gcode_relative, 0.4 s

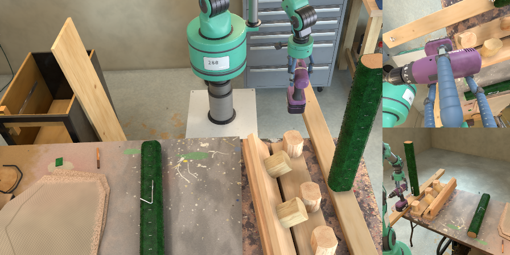R 567 379 363, -2 1 -100, 86 51 -1, 86. Camera 1937 129 1500, -68 -13 -72, -7 99 -10

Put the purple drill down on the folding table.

G91 G1 X39.6 Y-85.1 Z27.9 A0.0 B0.0 C0.0 S77.9
